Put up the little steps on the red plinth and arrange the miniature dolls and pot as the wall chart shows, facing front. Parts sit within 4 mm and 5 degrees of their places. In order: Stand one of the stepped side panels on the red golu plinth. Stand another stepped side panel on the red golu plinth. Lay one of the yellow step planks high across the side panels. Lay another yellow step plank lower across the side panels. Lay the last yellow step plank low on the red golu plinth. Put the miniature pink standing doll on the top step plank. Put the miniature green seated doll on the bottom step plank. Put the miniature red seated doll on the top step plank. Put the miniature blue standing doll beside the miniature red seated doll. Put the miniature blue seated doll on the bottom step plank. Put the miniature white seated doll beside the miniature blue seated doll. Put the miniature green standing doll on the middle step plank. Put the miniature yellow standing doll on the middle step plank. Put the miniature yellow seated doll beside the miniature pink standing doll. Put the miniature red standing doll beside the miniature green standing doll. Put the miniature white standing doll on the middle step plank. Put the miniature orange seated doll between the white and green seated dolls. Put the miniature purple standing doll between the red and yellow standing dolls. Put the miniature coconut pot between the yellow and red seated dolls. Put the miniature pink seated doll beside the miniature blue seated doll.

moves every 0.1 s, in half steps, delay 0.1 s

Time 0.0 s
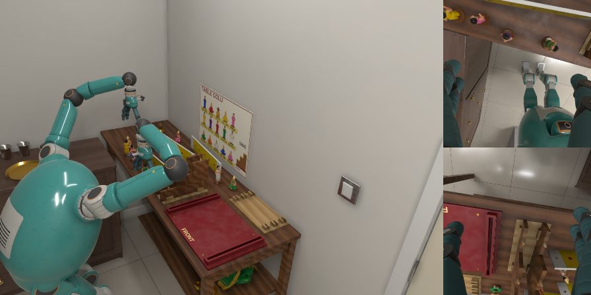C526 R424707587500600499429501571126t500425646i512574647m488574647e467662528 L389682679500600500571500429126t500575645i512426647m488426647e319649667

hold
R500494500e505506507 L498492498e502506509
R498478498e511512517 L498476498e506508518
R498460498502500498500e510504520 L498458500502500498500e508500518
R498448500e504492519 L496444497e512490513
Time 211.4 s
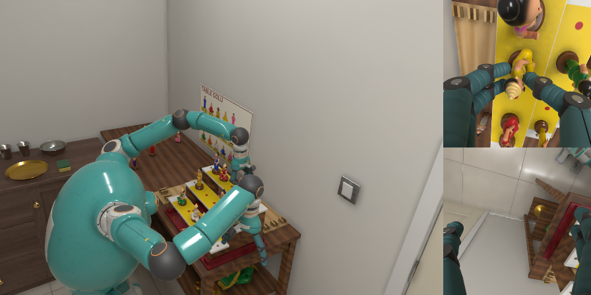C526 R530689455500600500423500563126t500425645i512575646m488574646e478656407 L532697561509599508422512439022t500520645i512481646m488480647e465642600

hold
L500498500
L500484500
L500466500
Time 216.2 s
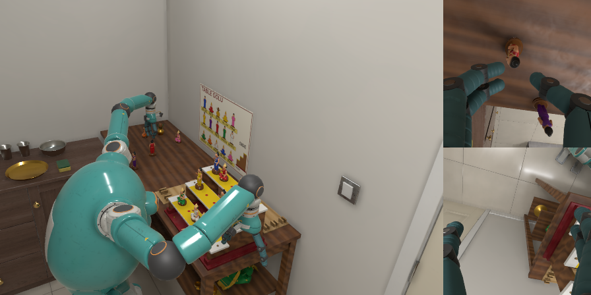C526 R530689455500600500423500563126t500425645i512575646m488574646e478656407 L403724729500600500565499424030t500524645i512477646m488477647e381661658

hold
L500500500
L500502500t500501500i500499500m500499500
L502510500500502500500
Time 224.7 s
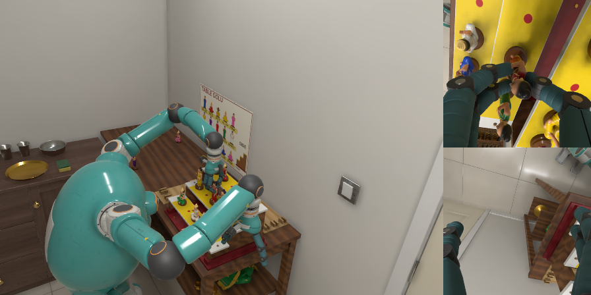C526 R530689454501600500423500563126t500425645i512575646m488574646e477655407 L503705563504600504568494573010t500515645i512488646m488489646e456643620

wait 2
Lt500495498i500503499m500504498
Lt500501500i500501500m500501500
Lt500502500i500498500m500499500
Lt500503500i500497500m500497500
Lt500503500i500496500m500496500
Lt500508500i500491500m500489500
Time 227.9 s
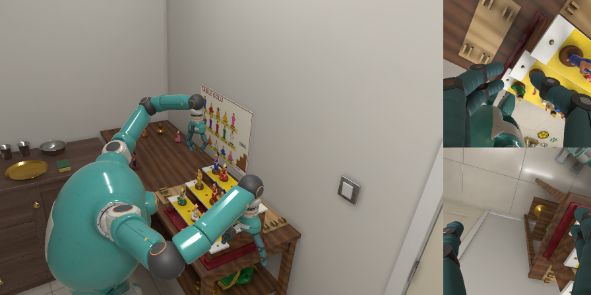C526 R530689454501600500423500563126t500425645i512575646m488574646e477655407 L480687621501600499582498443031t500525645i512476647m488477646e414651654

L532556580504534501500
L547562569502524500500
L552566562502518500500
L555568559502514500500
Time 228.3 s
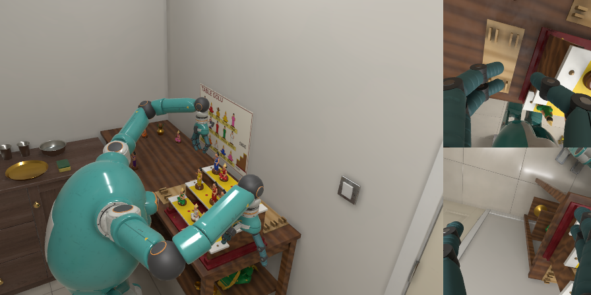C526 R530689454501600500423500563126t500425645i512575646m488574646e477655407 L487699638500600499567499425031t500525645i512476647m488477646e417657656

L555568559502514498500e536520495
L555568559502514498500e542524493
L553564558502514498500e545528491
L552562556500512500500
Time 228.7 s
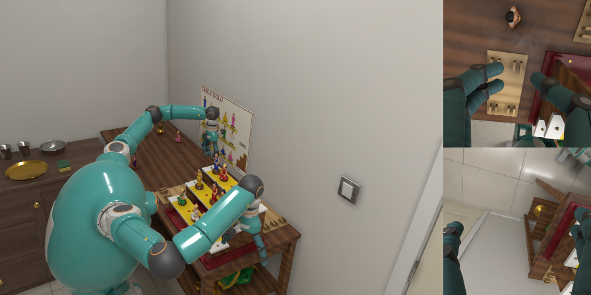C526 R530689454501600500423500563126t500425645i512575646m488574646e477655407 L498712649500600500559500419031t500525645i512476647m488477646e423661655

L542554546500510500500
L528536530502508498500
L515518515
L507506506
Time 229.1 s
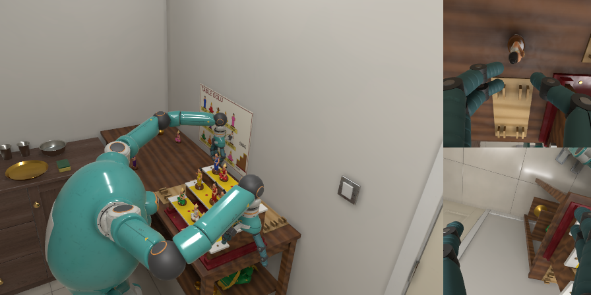C526 R530689455500600500423500563126t500425645i512575646m488574646e477655407 L507724659500600500552500415031t500525645i512476647m488477646e433668652

hold
L500500500
hold
L500504500t500502500i500498500m500497500
L502514498
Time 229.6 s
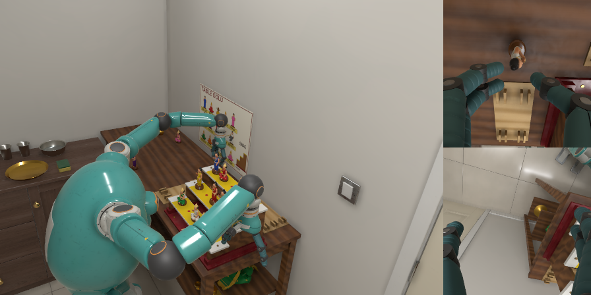C526 R530689454500600500423500563126t500425645i512575646m488574646e477655407 L507724660500600500552500415031t500525645i512476647m488477646e433668652

L502528498500498500500t500502500
L502540498
L502548498500498500500
L502550498
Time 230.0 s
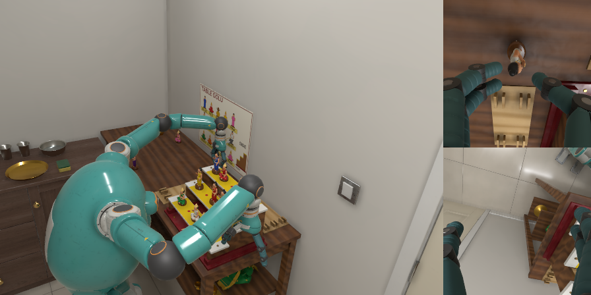C526 R530689454500600500423500563126t500425645i512575646m488574646e477655407 L508730660500600500553500415035t500527645i512474647m488474646e433670652

L500546500
L500534500
L500520500
hold
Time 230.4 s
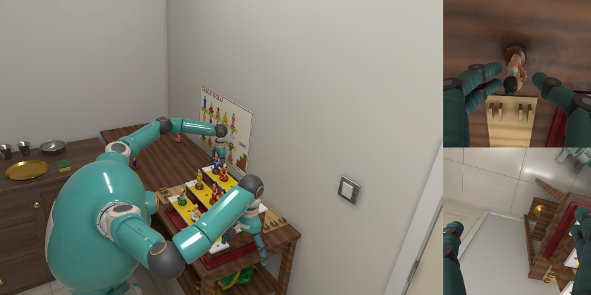C526 R530689454500600500423500563126t500425645i512575646m488574646e477655407 L508739659500600500554500416036t500527645i512474647m488474646e434674652

hold
hold
L500500502t500496500i500505500m500504500
hold
Lt500496500i500505500m500504500
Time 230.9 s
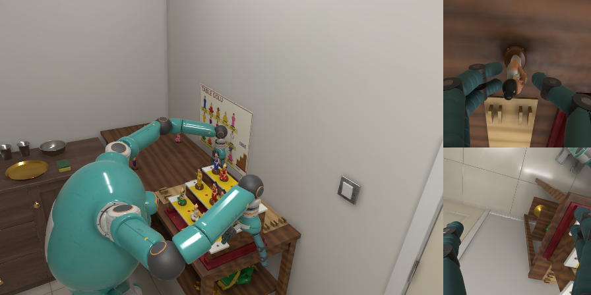C526 R530689454500600500423500563126t500425645i512575646m488574646e477655407 L508740659500600500554500416032t500525645i512476647m488475646e434675652

Lt500496500i500505500m500504500
Lt500496500i500505500m500504500
Lt500496500i500505500m500504500
Lt500496500i500505500m500504500
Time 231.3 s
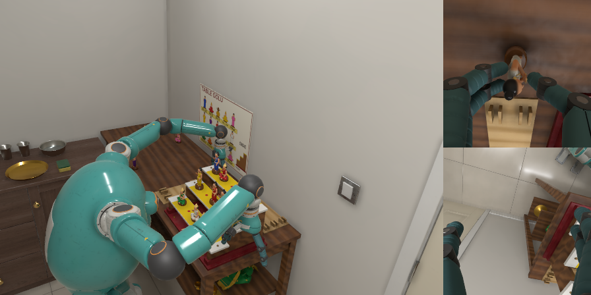C526 R530689454500600500423500563126t500425645i512575646m488574646e477655407 L508740660500600500554500416022t500520645i512482647m488480646e434675652

Lt500496500i500505500m500504500
Lt500501500i500501500m500504500
Lm500504500
Lm500505500
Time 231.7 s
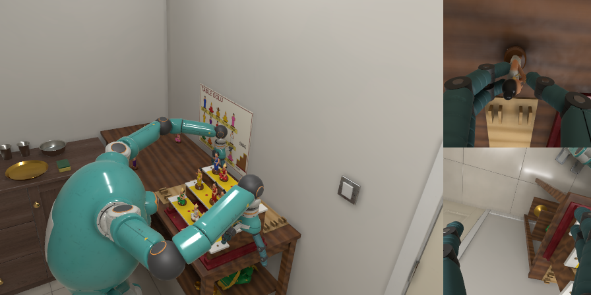C526 R530689454500600500423500563126t500425645i512575646m488574646e477655407 L508740660500600500554500416018t500520646i512484647m488484646e434675652

Lm500505500
Lt500496499i500503499m500501499
Lt500492498i500506498m500503499
Lt500489496i500508497m500504497
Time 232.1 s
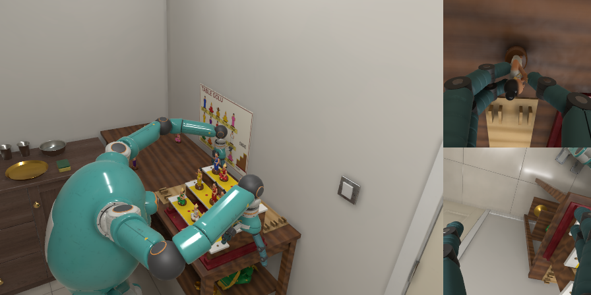C526 R530689454500600500423500563126t500425645i512575646m488574646e477655407 L508740660500600500554500416017t500520645i512485647m488486647e434675652

Lm500506498
L500492500t500493498i500507498
L500478500
L497456495
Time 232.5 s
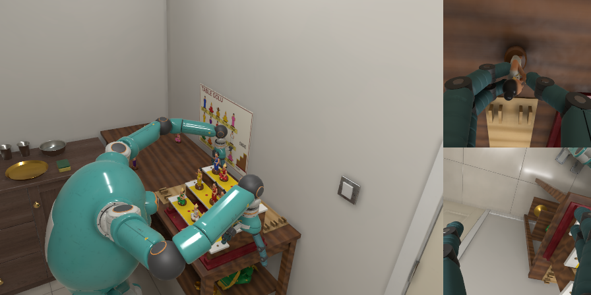C526 R530689455500600500423500563126t500425645i512575646m488574646e477655407 L508739660500600500554500416015t500518645i512486647m488486646e434674652

L492432490500504500500i500506498m500505498
L480420477500510500500t500491497i500507498m500506498
L466420458500518500500t500490496i500507497
L454424445500522500500t500489496i500508497m500507497
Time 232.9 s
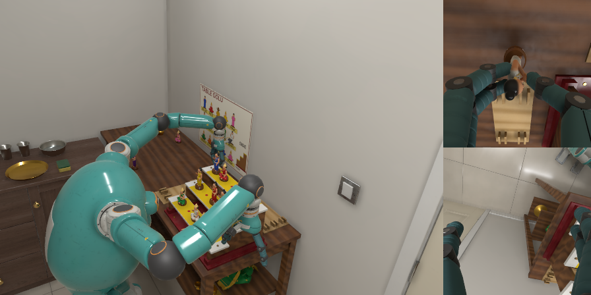C526 R530689454500600500423500563126t500425645i512575646m488574646e477655407 L505725656500600501549500413015t500519645i512486647m488486646e431669653

L451426443500524502500
L447428442498524502500
L443432441498524502500
L439436440500524502500e458466504
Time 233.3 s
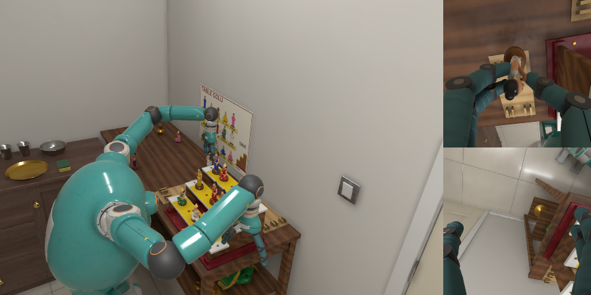C526 R530689454500600500423500563126t500425645i512575646m488574646e477655407 L492707642500600500531500405015t500518645i512486647m488486646e419660656

L437440440500524500500
L433446439498524500500
L429452438498526502500
L427454440500526502500
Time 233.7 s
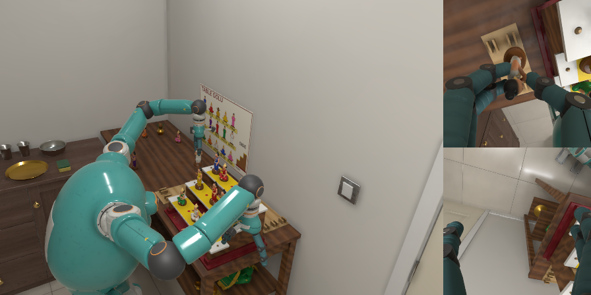C526 R530689454500600500423500563126t500425645i512575646m488574646e478655407 L479696631501600500515500401015t500518645i512486647m488486646e412655656

L425456437500524502500
L425456437498524502500
L427454438498524502500
L437456430500526502500e491476492
